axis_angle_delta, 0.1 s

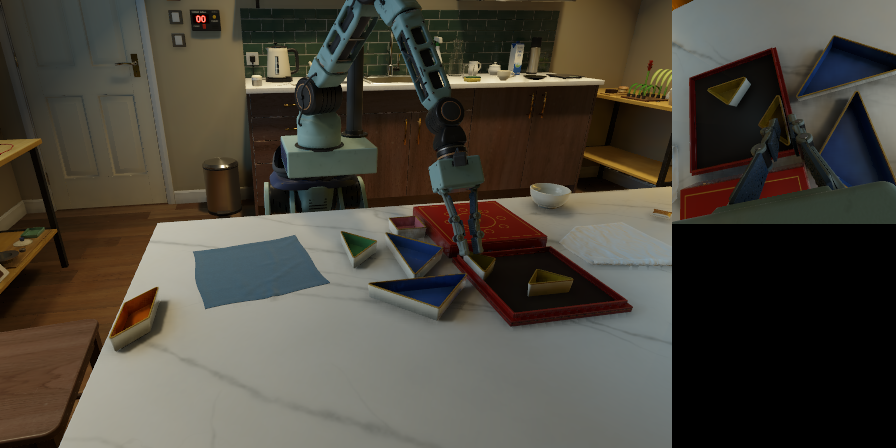R 587 224 64, 52 6 -85, 0 -100 -7, 17. Base. Camera 1358 -216 477, -90 18 -40, 20 98 0

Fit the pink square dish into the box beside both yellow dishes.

position: -1.6 -0.3 1.7; rotation: -0.01 0.00 1.00 6.5
base: 0.0 0.0 0.0
